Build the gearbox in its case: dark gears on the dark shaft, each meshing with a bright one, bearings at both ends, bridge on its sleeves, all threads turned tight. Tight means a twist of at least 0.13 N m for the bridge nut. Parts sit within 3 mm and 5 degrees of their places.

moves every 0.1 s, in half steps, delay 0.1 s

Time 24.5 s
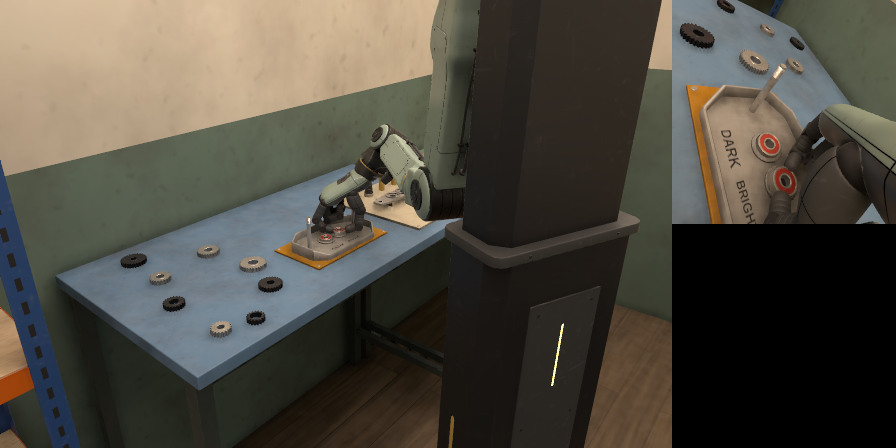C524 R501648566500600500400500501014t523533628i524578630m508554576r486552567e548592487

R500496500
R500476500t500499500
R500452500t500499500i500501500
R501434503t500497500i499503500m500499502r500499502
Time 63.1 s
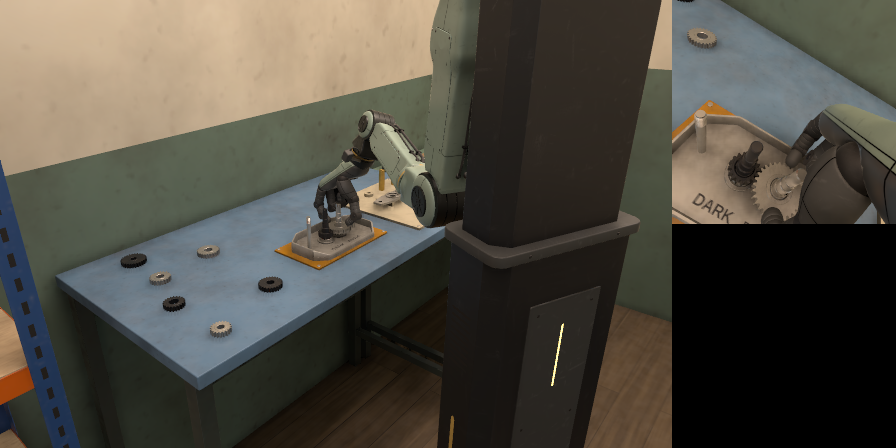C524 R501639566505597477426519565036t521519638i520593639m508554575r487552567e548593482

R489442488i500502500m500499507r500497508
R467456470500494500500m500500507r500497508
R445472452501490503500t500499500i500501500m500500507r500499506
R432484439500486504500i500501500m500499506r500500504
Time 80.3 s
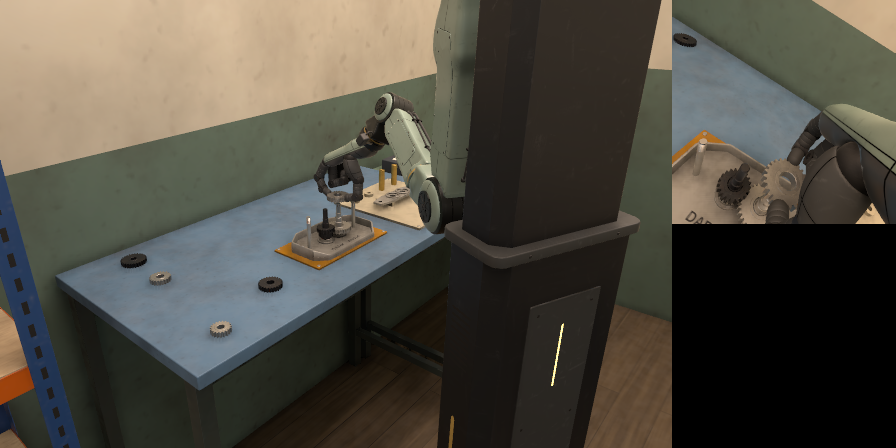C524 R501625566491599490423499563027t522525629i522587631m508554576r487551568e550593476

R500522500
R501524498
R500530500
R500534500
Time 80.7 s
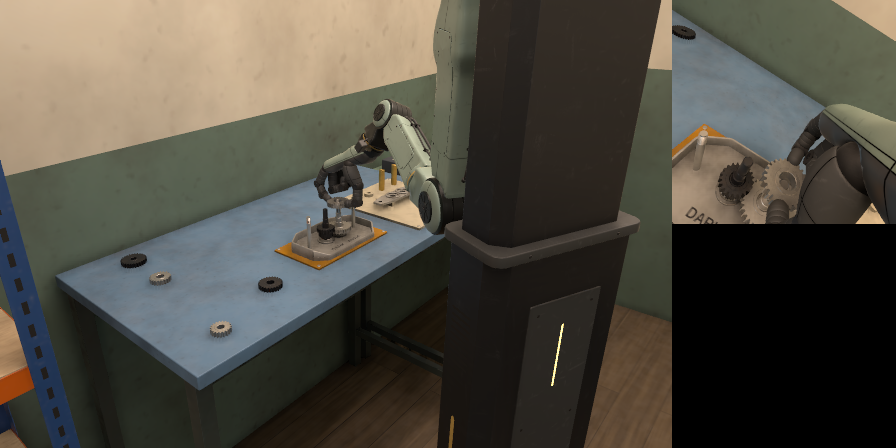C524 R501629566492599489423501564027t522525629i522587631m508554576r487551568e550593475

R500536500502500501500
R501536498
R501530498
R500524500
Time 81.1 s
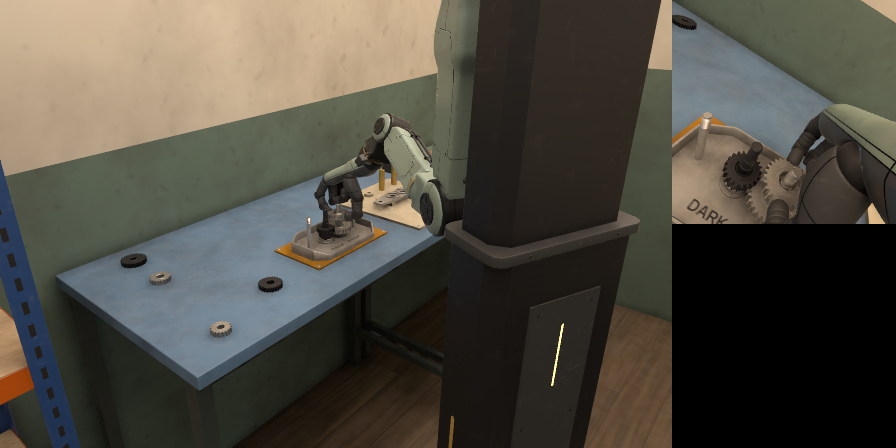C524 R501638566491599490423500564027t522525629i522587631m508554576r487551568e551593473

R500518500
R500514500
hold
R500500500
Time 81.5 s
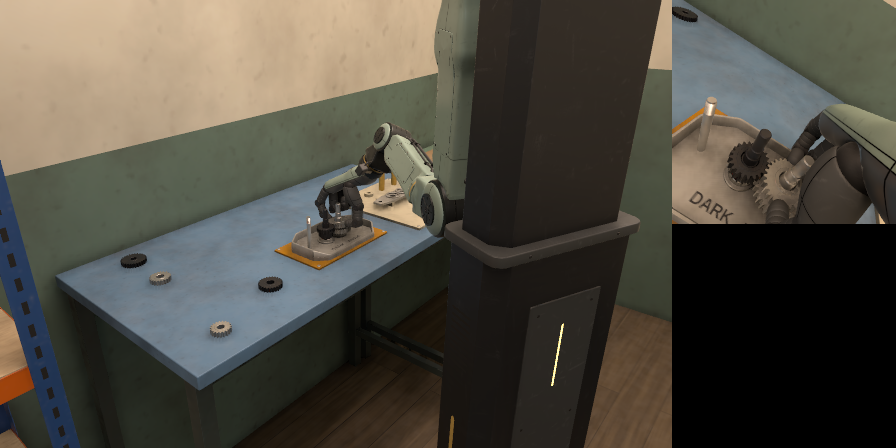C524 R501642566491599490423500564027t522525629i522587631m508554576r487551568e551593473

hold
hold
R500496500t500507498i501493498
R500494500t500501500i500499500
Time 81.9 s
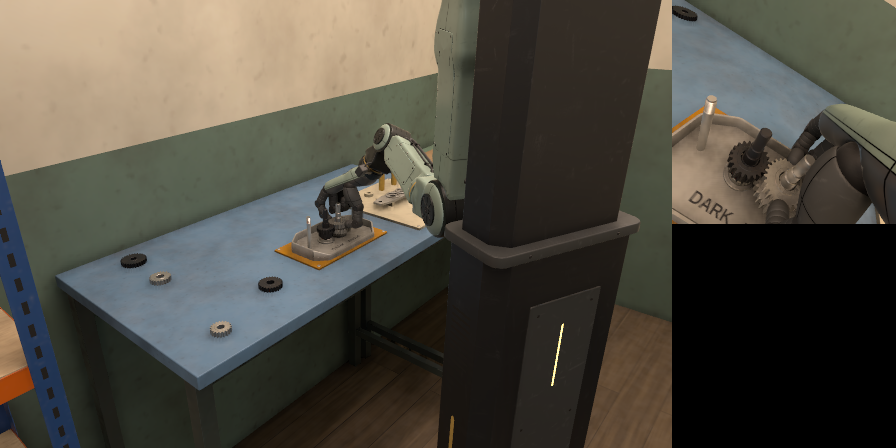C524 R501642566491599490423500564027t522525629i522587631m508554576r487551568e551593473

R500492500t500499500i500501500
hold
R500494500t500499499i500500499
R500492500t500498500
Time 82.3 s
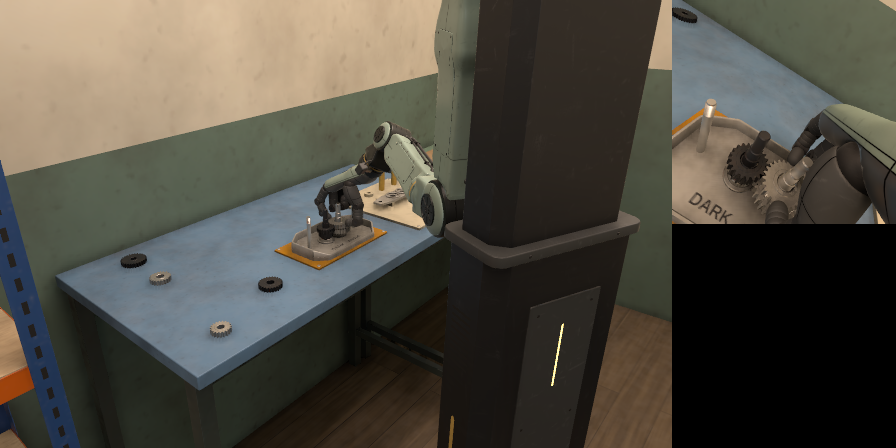C524 R501641566491599490423500564029t522523629i522589631m508554576r487551568e551593473

R500472500t497496505i498505506m500499502r500499502
R498448499m500499507r500498506
R495438492i499503504r500499506
R489440484498498499500t500499502m500500507r500499507
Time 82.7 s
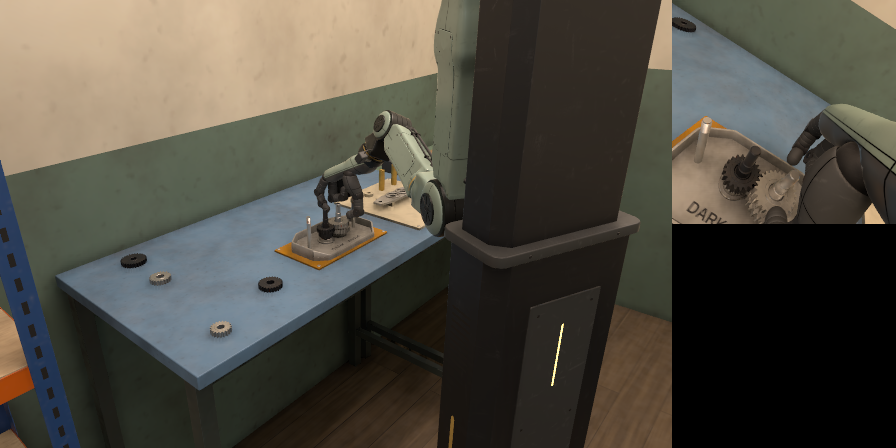C524 R501633566491599490423499564035t519520633i520594636m508553581r487549572e551593473

R472454459497486501500m500500507r500499506
R456470435499476502500
R446486417500470500500t501500500
R441494409498468499500m500500501r500500501
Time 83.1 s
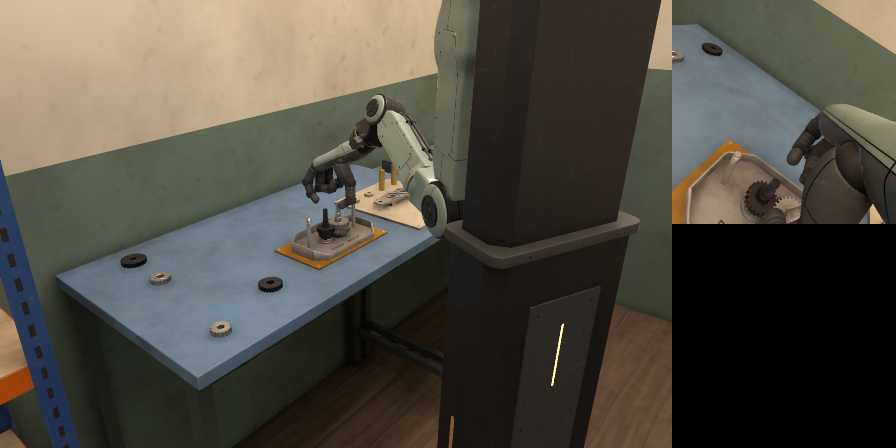C524 R493624555493599489416500554035t520519635i520594636m508552588r487548579e551593472

R440504408497466501500m500500501
R440510408499466502500
R440516408499466502500
R440522408497466501500
